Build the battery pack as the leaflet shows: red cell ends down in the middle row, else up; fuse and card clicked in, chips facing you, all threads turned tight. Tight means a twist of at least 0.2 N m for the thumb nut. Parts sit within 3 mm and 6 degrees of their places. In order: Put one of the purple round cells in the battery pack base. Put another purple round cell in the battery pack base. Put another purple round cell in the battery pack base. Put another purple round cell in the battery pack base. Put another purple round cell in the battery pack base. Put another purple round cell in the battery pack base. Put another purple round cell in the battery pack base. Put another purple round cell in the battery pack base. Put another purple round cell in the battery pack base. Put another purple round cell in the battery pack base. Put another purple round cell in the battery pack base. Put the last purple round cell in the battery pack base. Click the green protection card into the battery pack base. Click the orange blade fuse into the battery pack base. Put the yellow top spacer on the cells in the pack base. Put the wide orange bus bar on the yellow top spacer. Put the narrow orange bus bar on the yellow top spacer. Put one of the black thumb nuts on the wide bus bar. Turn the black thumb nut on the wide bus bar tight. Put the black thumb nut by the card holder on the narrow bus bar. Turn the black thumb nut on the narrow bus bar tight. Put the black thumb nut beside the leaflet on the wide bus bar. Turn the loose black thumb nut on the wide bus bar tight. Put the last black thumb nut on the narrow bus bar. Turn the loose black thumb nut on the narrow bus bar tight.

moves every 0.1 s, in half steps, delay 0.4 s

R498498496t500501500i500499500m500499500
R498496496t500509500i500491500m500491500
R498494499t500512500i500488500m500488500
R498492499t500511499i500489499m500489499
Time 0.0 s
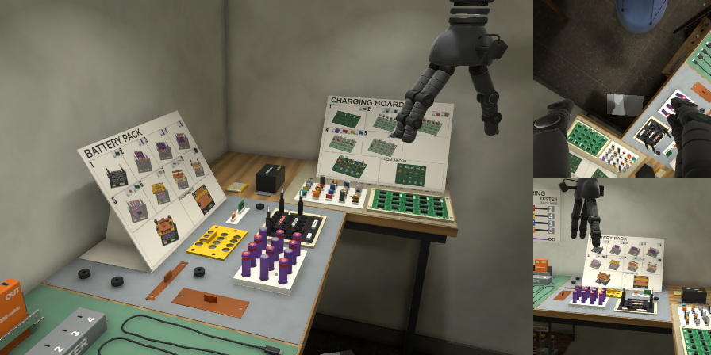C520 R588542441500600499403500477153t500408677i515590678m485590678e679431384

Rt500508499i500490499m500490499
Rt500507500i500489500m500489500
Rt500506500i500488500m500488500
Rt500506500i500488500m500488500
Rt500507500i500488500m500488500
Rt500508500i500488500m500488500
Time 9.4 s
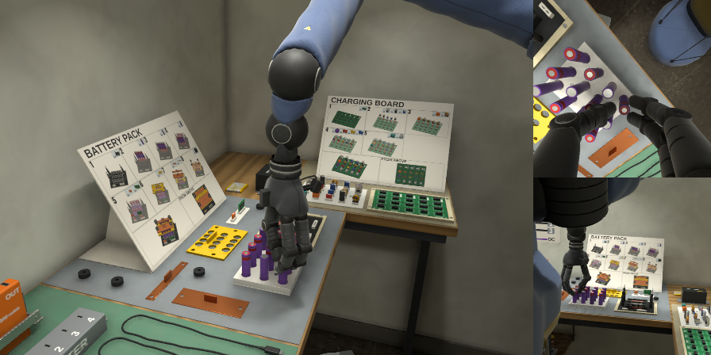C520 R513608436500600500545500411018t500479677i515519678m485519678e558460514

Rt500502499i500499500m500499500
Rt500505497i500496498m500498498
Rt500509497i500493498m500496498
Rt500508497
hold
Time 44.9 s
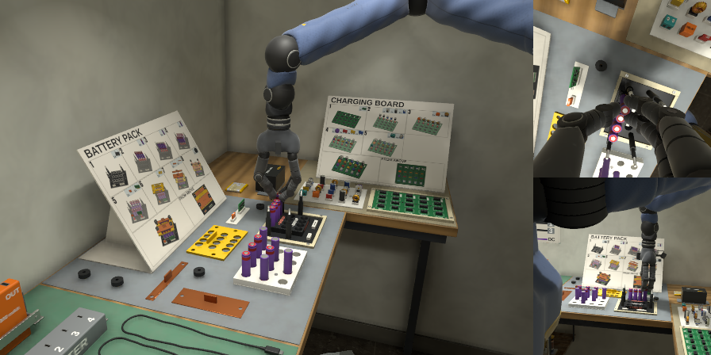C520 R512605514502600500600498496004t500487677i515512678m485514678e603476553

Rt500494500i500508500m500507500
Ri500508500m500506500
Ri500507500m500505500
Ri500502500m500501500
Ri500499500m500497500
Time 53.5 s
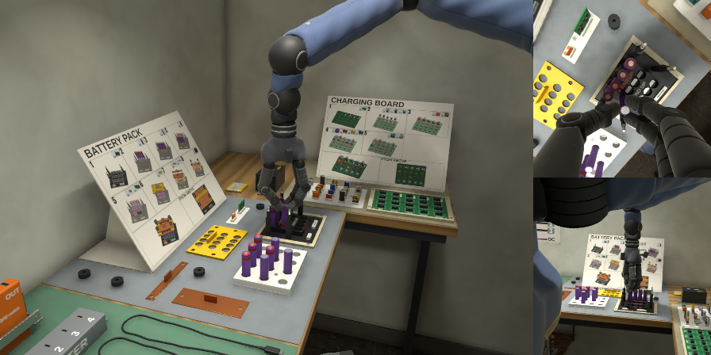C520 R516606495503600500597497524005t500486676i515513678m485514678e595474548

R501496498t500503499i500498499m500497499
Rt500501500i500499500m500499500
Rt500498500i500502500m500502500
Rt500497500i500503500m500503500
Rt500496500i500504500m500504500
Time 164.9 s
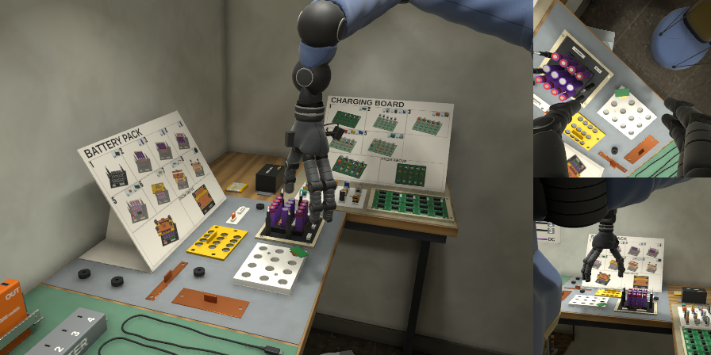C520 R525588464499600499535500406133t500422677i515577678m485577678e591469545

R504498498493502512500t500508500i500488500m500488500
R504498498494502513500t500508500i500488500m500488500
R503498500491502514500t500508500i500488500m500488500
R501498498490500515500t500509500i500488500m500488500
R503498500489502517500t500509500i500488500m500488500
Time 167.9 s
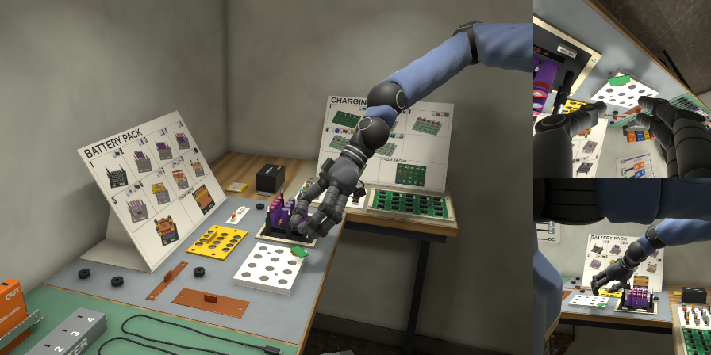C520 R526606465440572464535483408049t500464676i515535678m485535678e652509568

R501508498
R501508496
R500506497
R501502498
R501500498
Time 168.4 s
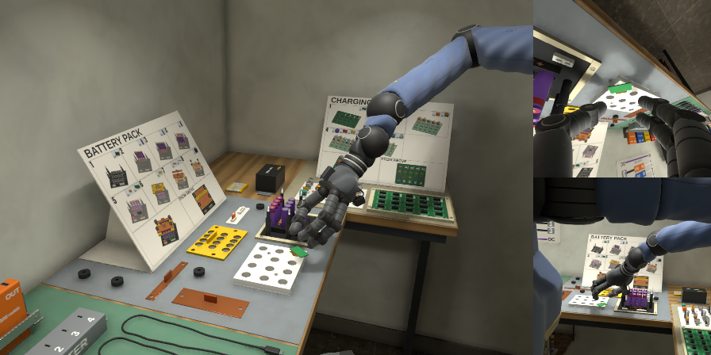C520 R526610465440571464535482408049t500464676i515535678m485535678e651511568

Re503494503
hold
hold
hold
hold
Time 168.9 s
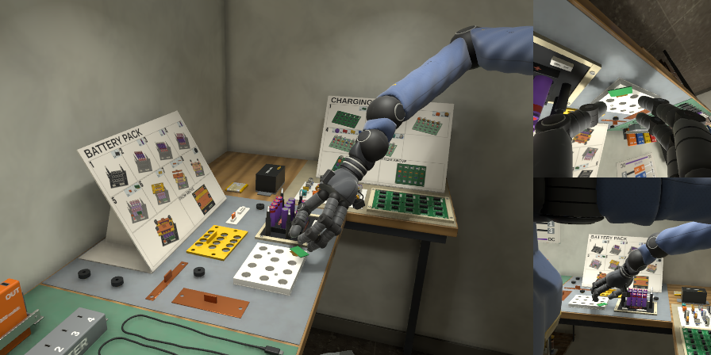C520 R526611465440571464535482408049t500464676i515535678m485535678e650511568

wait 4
R501496498
hold
hold
hold
R501498498
R500502497
R500506497
R500508497502498501500
R500508497
R501508496
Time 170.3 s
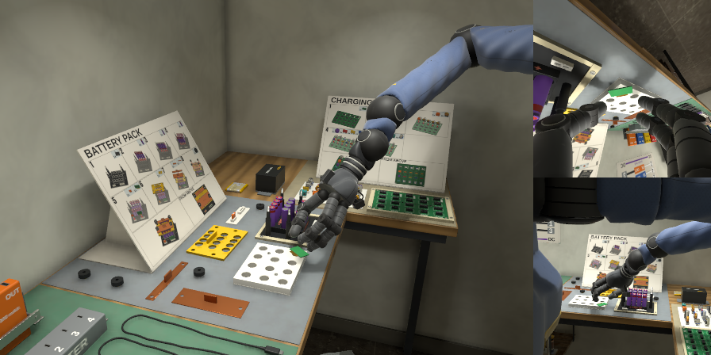C520 R526611465440571464535482408049t500464676i515535678m485535678e650511568

R501508496
R500508497
R500508497
R501508498
R501508498
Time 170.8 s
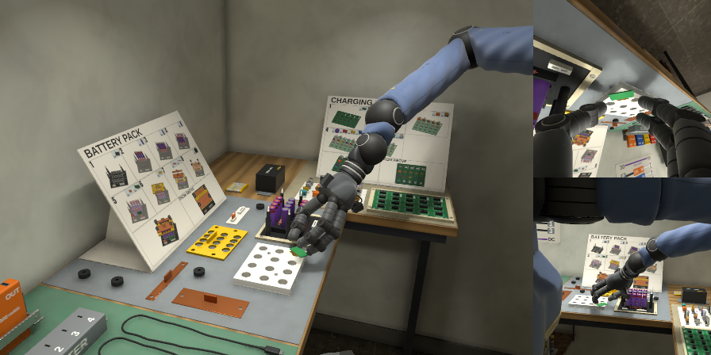C520 R525614465440571463536483408049t500464676i515535678m485535678e649512568

R501508498
R500508497
R500506497
R501504498
hold
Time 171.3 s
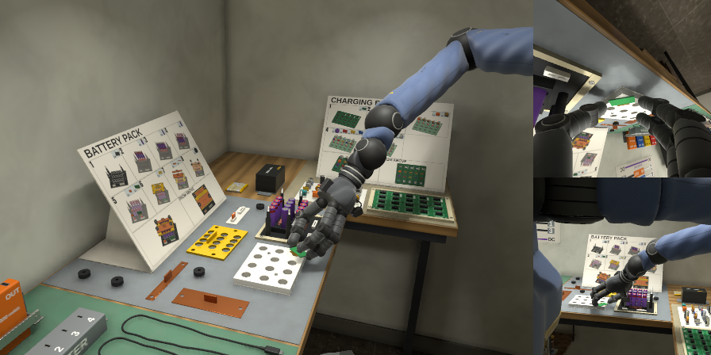C520 R525617465440571463536483408049t500464676i515535678m485535678e648513568

hold
hold
Rt500508500i500492500m500492500
Rt500511500i500489500m500488500
Rt500511500i500489500m500488500
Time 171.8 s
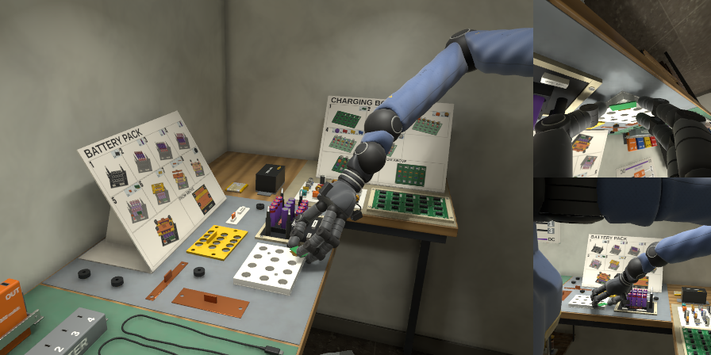C520 R525619465440571463536483408049t500464676i515535678m485535678e648514568

Rt500500499i500500499m500501500
Rt500502498i500497498m500503499
Rt500505498i500494498m500501499
Rm500498499
Rt500507499i500493499m500496499
R501496496i500492498
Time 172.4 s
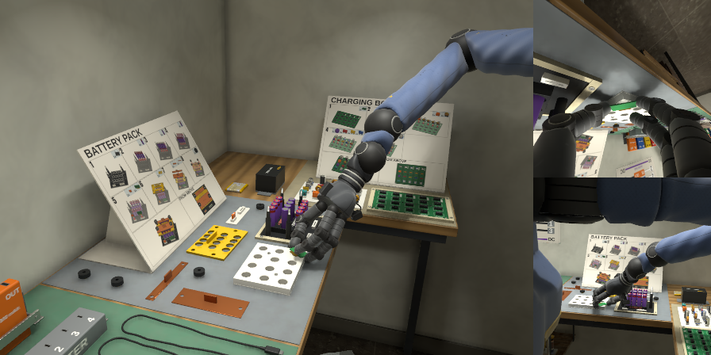C520 R525619465440571463536483408037t500469677i515531678m485526678e648514568

Ri500491498
Ri500490498m500498500
Rt500506498
hold
hold
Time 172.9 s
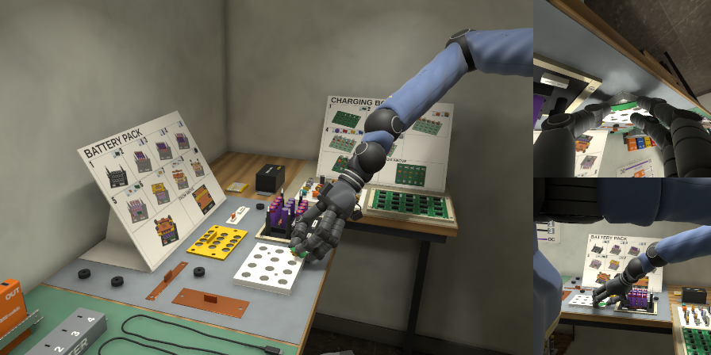C520 R525619465440571463536483408034t500471676i515532678m485524677e648514568

R501492498
R501484498
R501476498
R500470500
R500470500
R501476498
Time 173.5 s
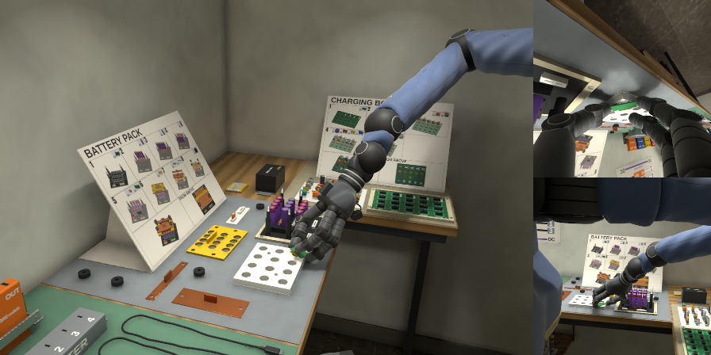C520 R525618465440571463536483408033t500471676i515531678m485522677e648513568

R503484497
R503490497
hold
hold
hold
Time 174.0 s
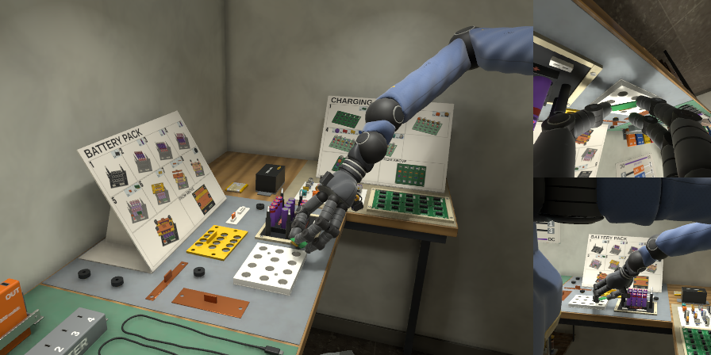C520 R525612465440571463535483408033t500471676i515531678m485522677e650512568

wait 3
R500480497
R497462500501498498500e506480499
R488444505505488494500e493466499
R477434509509478489500e476458498
R463446516514470483500e444450495
R455468520518464479500
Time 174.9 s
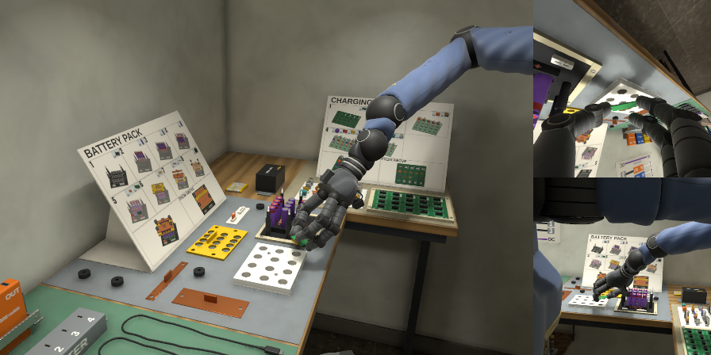C520 R525609465440571463536483408033t500471676i515531678m485522677e651510568

R451488521521460478500
R451498521522458480500
R452500520523460482500
R451500519526460485500e383446462
R453502518527458486500
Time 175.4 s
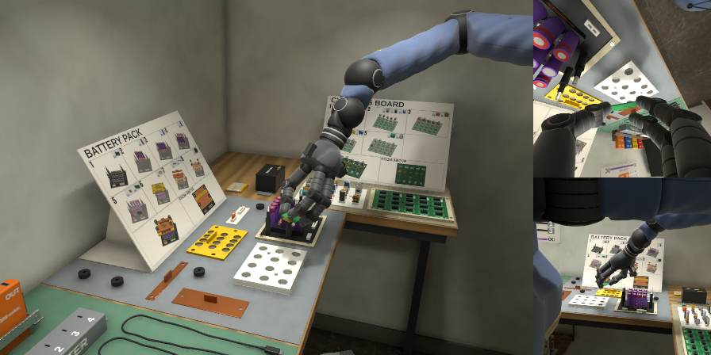C520 R517598469459581459555487418033t500471676i515531678m485522677e634497566

R453502518529458487500
R453504518530460489500
R455504520529460490500
R456504521529458493500
R461504525529458496500e414454438
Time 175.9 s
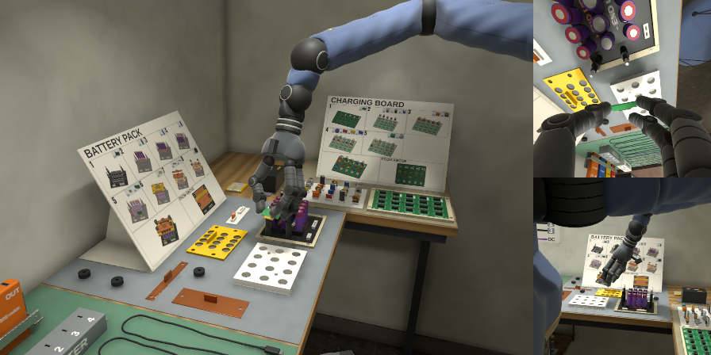C520 R505599476485593467581492442033t500471676i515531678m485522677e605484556

R467506527528456500500
R473506529527456502500
R479506535526456503500t500506499i500489497
R484506538526458503500
R488508542523458506500e487510494
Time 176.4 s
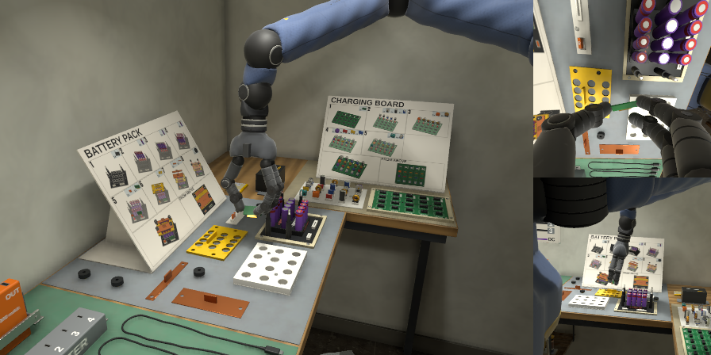C520 R495601482499599485596497471033t500471676i515531678m485522677e585475543

R493506543520456507500e504522511
R501508548519456508500e517512517
R501508548517458511500e528520526
R505506551515458513500e543534539
R507508550514458512500e554548548
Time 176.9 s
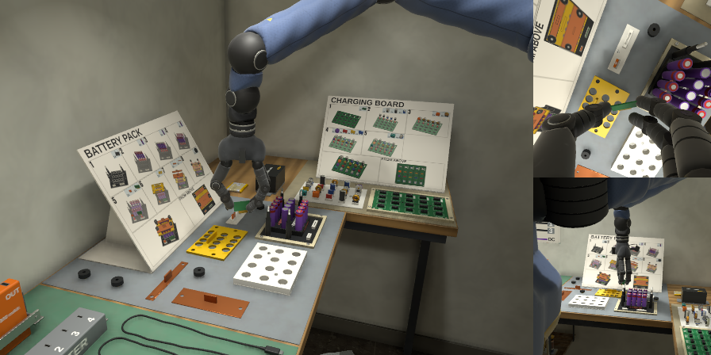C520 R488603494496600508599502515033t500471677i515531678m485522677e578471537

R506506552514458512500e560552550
R505506554513458513500e567540548
R505508554511458515500e577524546
R505508551508460515500
R500514547507464514500
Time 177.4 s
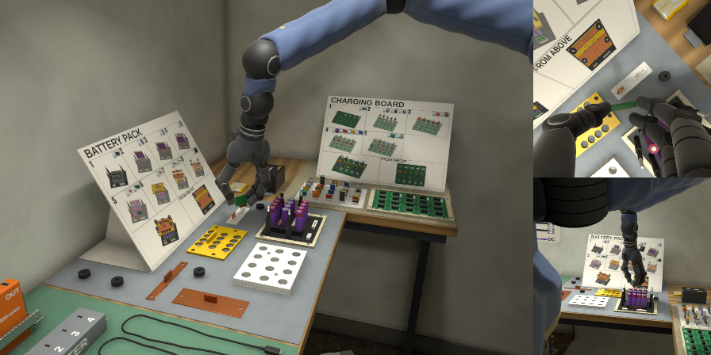C520 R488606506484597516587506550033t500471677i515531678m485522677e586476544

R495524540505468512500e564548535
R493526528502480510500e543552526
R494524513501490506500e521546515
R494510501
hold
